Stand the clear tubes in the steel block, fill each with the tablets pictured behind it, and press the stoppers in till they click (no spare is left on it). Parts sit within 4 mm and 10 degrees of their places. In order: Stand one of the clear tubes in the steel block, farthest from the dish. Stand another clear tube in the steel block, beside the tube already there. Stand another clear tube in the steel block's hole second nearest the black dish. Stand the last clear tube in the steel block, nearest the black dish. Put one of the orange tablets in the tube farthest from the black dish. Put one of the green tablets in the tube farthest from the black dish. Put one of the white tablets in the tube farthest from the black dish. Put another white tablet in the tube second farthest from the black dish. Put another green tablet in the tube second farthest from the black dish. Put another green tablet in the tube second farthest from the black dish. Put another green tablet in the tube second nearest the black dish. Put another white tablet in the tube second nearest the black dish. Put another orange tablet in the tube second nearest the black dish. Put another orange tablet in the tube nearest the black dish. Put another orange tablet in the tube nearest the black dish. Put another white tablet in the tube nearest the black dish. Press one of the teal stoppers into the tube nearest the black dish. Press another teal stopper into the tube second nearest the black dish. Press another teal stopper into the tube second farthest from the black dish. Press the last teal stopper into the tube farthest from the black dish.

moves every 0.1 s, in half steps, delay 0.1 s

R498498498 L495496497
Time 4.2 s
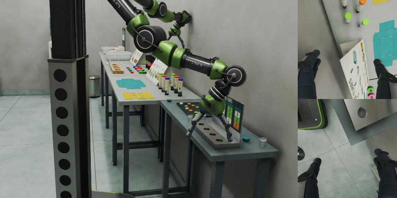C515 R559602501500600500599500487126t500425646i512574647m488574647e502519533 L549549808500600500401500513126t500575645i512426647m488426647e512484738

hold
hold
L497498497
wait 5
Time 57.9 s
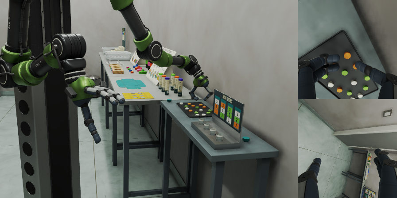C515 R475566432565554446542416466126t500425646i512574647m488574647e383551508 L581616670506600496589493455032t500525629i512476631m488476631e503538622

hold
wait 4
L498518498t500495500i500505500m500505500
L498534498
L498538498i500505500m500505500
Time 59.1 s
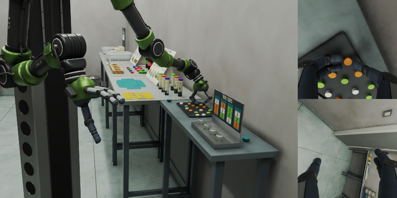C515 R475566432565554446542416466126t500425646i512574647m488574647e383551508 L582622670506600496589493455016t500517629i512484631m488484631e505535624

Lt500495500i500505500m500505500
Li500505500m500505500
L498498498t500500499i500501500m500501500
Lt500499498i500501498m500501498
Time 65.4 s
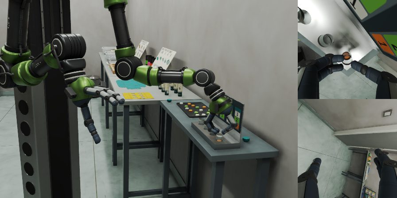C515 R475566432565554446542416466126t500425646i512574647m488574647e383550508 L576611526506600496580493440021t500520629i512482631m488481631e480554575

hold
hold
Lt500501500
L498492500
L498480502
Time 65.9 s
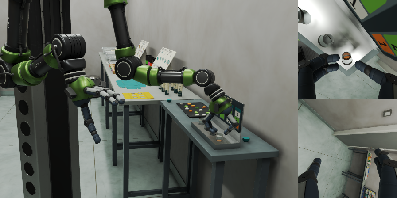C515 R475566432565554446542416466126t500425646i512574647m488574647e383550508 L576611526506600496580493440033t500525630i512475631m488475631e480554575

L492466512500498498500
L484454530499494496500
L475442555501490494500
L470430578500486492500
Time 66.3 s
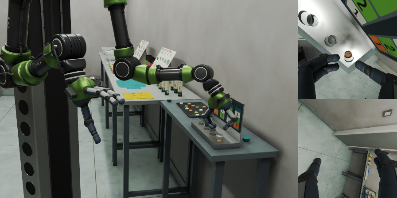C515 R475567432565554446542416466126t500425646i512574647m488574647e383550508 L574604530508600496581491442033t500525630i512475631m488475631e476555577

L469422595500484492500
L477416603501482494500
L492412604501484496500
L510408604500486498500
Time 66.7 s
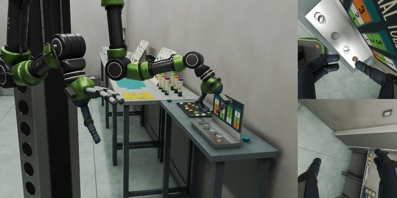C515 R475566432565554446542416466126t500425646i512574647m488574647e383550508 L570590547512599497586488450033t500525630i512475631m488475631e467556582

L525410605498486500500
L537416606498486502500
L540432610498486502500
L542452618500486502500
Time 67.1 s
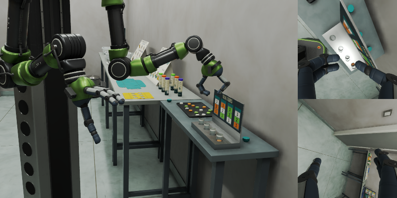C515 R475567432565554446542416466126t500425646i512574647m488574647e383551508 L576576564512599496590487458033t500525630i512475631m488475631e473555582

L537480625501484504500
L532508630501484504500
L526536627500484502500
L517560623500482502500
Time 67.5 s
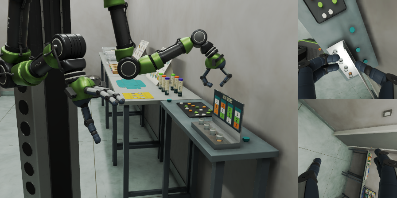C515 R475566432565554446542416466126t500425646i512574647m488574647e383550508 L582576586510599497593489466033t500525630i512475631m488475631e480554585

L511576616502482502500
L507588609503484503500
L504592603503486503500
L501596600501486504500
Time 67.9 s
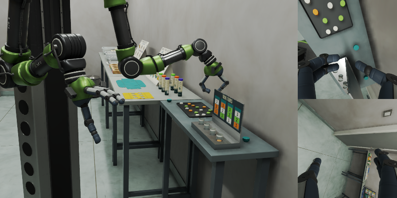C515 R475566432565554446542416466126t500425646i512574647m488574647e383551508 L584590605509600498596491475033t500525630i512475631m488475631e481554588

L501594600500484502500
L502590602500484502500
L503580598500484502500
L505568587502488500500
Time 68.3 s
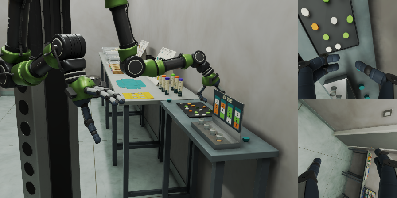C515 R475566432565554446542416466126t500425646i512574647m488574647e383551508 L584606622507600498598493484033t500525630i512475631m488475631e484553592

L502558565502490500500
L501546541
L498532519
hold
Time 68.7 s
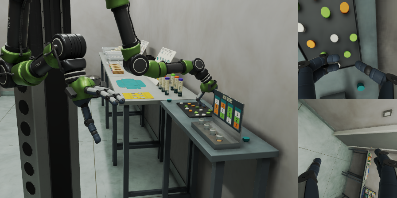C515 R475566432565554446542416466126t500425646i512574647m488574647e383551508 L585615631507600499599493488033t500525630i512475631m488475631e487552595

L498504500
hold
hold
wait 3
L498518498t500495500i500505500m500506500
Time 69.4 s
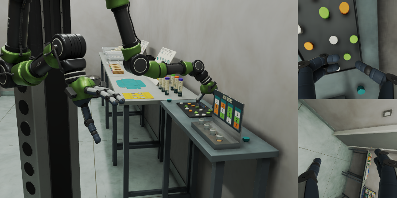C515 R475566432565554446542416466126t500425646i512574647m488574647e383551508 L585616631507600499599493488033t500525630i512475631m488475631e487552595

L498534498
L498540498t500495500i500505500m500506500
L498528500t500495500i500505500m500506500
L498514500t500495500i500505500m500506500
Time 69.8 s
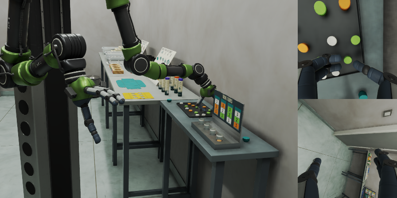C515 R475566432565554446542416466126t500425646i512574647m488574647e383551508 L585621631507600499599493488021t500519630i512481631m488482631e488551595

Lt500495500i500505500m500506500
Lt500495500i500505500m500506500
Lt500495500i500505500m500506500
Lt500499500i500506500m500501500
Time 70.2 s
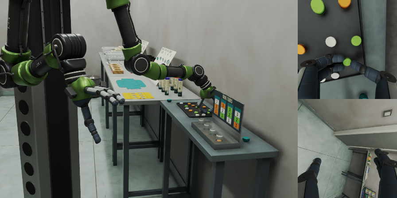C515 R475566432565554446542416466126t500425646i512574647m488574647e383551508 L585622631507600499599493488009t500514630i512487631m488488632e488551596

Lt500499499i500501499m500502498
Lt500497498i500502498m500503498
hold
L498492500
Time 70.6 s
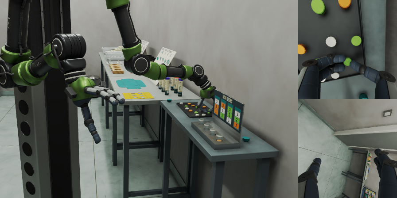C515 R475566432565554446542416466126t500425646i512574647m488574647e383551508 L585622631507600499599493488007t500513629i512488631m488489631e488551596

L497484497
L491472488
L481462471498504500500
L463458445498508498500
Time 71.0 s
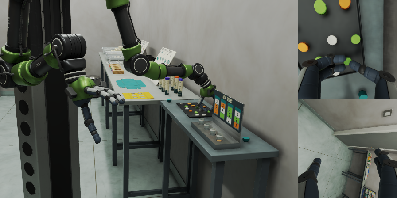C515 R475566432565554446542416466126t500425646i512574647m488574647e383551508 L584618629507600499599493488007t500513629i512488630m488489631e486552594

L446458422496512499500
L430464403496514499500
L422468394495516497500
L417474391495516497500
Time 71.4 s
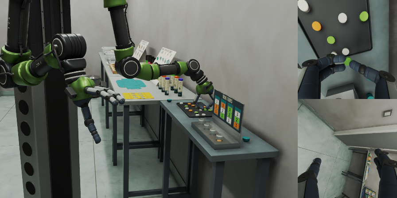C515 R475566432565554446542416466126t500425646i512574647m488574647e383551507 L575612615508600497598492481007t500513629i512488630m488489631e473555587

L419480389497518497500t500497498i500502499m500503498
L428480385497518497500
L441480380497518497500
L460478374498520498500
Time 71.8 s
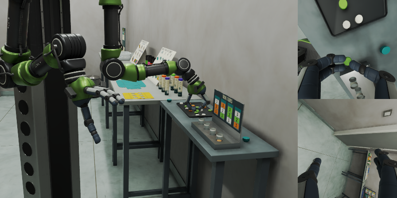C515 R475566432565554446542416466126t500425646i512574647m488574647e383551507 L562609595510599495595489471007t500513629i512488630m488489631e457555581

L478480370498520500500
L500482367498524502500
L518486365498524502500
L534490366498526502500
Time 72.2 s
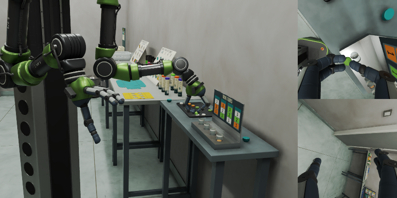C515 R475566432565554446542416466126t500425646i512574647m488574647e383551508 L561606573508599494590490459007t500513629i512488630m488489631e454555583

L543494368498524502500
L545494367500522502500
L541492368500520502500
L535490368502516500500
